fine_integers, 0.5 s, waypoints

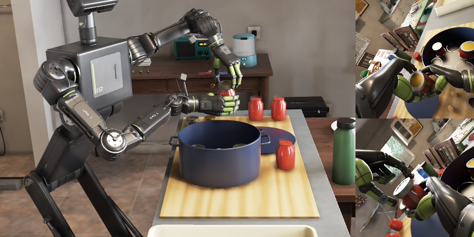R 469 268 1024, 15 99 -8, 99 -15 0, 51, tips 16 11 124, 20 77 125, 4 77 125, -13 80 121, -28 81 109. L 466 250 1084, -4 4 -100, -98 17 5, 64, tips 15 -7 124, 23 -86 125, 6 -87 125, -10 -40 66, -22 -39 59. Base. Camera 1488 -1437 1634, -56 76 -33, 81 58 -5
46941,26792,102384,-13827,-11951,-12721,5086,1622,1118,12411,2049,7666,12503,433,7743,12480,-1293,7992,12115,-2804,8145,10913,46565,24999,108370,20132,-23991,-890,6425,1477,-717,12408,2330,-8622,12526,599,-8662,12521,-975,-3997,6591,-2158,-3914,5934,0,0,0

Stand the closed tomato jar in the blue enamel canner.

46874,26824,102517,-13877,-11939,-12782,3637,1679,4819,11613,2010,5738,12103,441,6662,12183,-1174,7463,12060,-2771,7913,10913,46586,25115,108454,29547,-11079,-836,6399,1499,-675,12412,2329,-8603,12526,593,-8702,12526,-983,-4076,6495,-2164,-3893,5933,-12,17,1
